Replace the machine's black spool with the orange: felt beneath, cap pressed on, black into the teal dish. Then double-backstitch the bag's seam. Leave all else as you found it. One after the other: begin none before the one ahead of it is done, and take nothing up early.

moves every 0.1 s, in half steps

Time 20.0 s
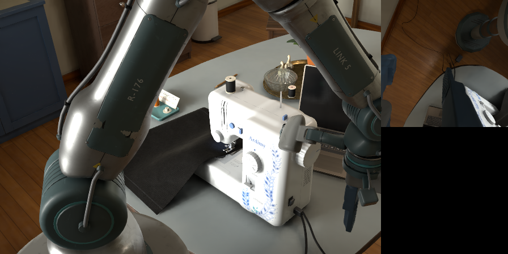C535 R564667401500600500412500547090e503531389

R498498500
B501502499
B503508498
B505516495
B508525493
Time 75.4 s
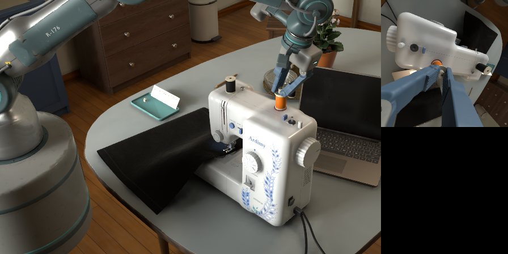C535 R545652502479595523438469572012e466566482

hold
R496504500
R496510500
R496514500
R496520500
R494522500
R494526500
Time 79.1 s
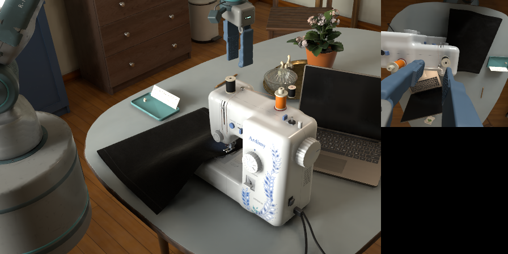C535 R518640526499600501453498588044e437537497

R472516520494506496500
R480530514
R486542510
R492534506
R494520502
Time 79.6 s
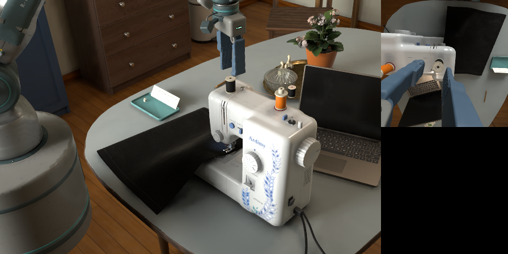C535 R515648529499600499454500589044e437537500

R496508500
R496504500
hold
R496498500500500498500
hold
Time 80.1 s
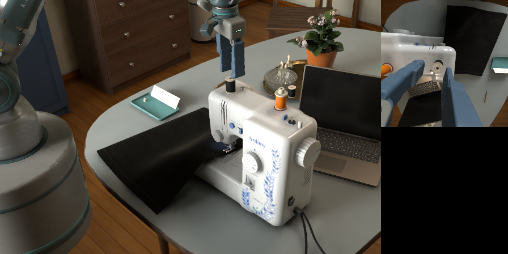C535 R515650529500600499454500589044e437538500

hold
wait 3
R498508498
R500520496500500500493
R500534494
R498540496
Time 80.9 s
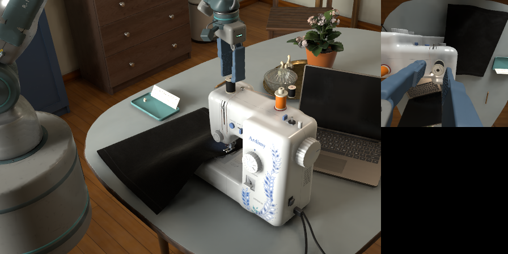C535 R515655529500600499454500589037e439539500

R496536498
R498524498
R498516498
R498512498
hold
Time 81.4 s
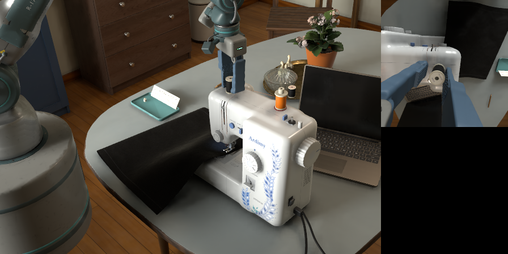C535 R515662528500600499454500589037e442542501

hold
R496496500500500500484
hold
hold
hold
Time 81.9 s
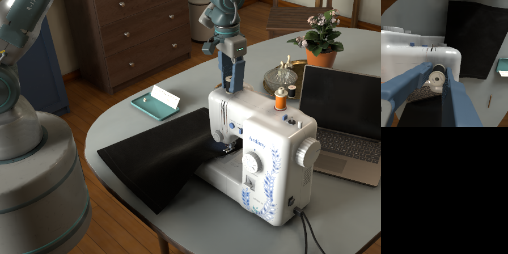C535 R515662528500600499454500589027e443542501

hold
hold
R498498498500500500492
hold
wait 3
R496484500
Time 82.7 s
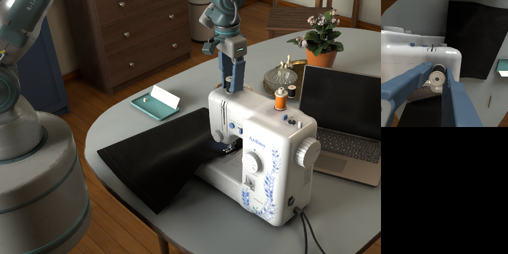C535 R516662528499600499454500589027e443542501

R496470502
R494452504
R488442510500504500500
R480448524500514500500
R468464542500528500500
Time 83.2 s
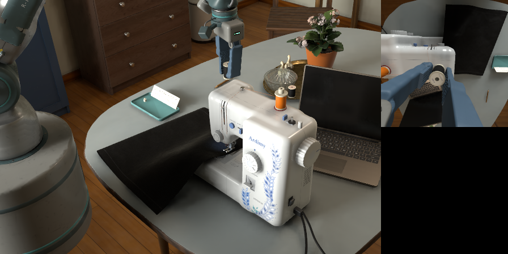C535 R514651531500600500458500591027e437538501

R454480562500542500500
R443496578500550500500
R439516582500552500500
R441534578502554500500
R445548574502554500500
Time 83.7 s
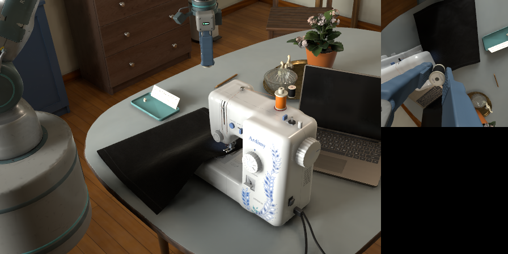C535 R500653550499600499502501600027e432537509

R447554572502554500500
R447556572502554498500
R447556572502554498500
R447556570500552500500
R447558570500552500500
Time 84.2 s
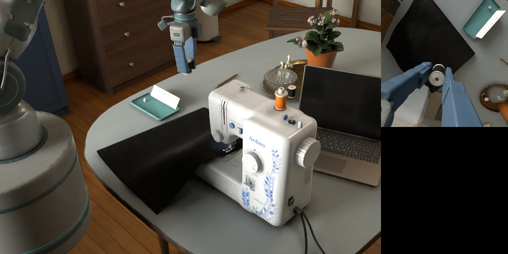C535 R487669570500600499550501587027e431543523

R449558572502554500500
R449556572502554500500
R447556570500552500500
R447556570500552500500
R447556570502554500500
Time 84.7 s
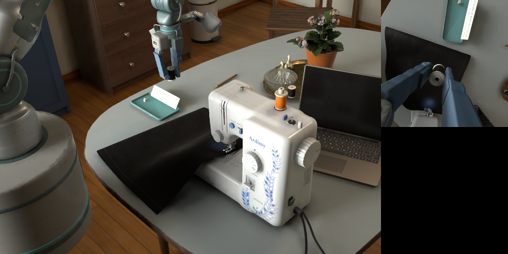C535 R474685590499600499585501553027e430553538

R449556570502554500500
R449558570502552498500
R449558568500552500500
R449560566500554500500
R452564564502554500500
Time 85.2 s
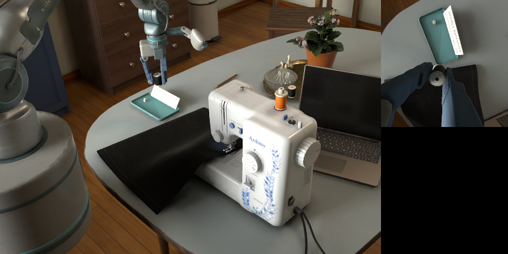C535 R460701609500600499600500505027e426567553

R462572552502542500500
R474576536502528500500
R486570518502514500500
R492556506
R496534500
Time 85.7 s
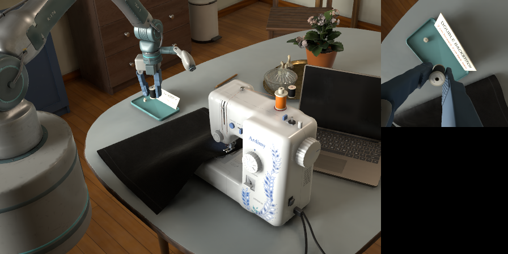C535 R454719618500600499598500482027e425584563

R500518498
R500506498
R500504496
hold
hold
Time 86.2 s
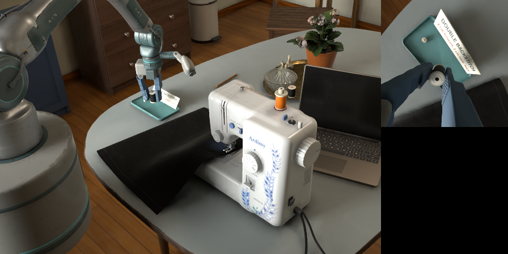C535 R454724619500600500598500482027e425586564

hold
R500496498
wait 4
R504498496
hold
R502496496
hold
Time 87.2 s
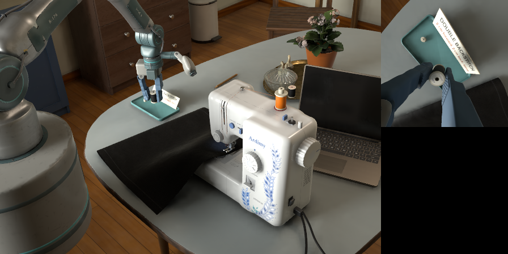C535 R454723618500600500598500482027e425586563

hold
R500506498
R500516498
R500526498
R502528500
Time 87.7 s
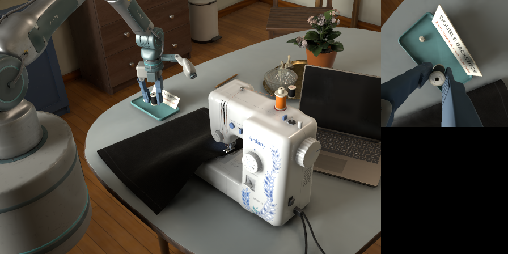C535 R454727618500600500598500482027e426589564

R500526500
R500518498
R500510498
R500506498
hold
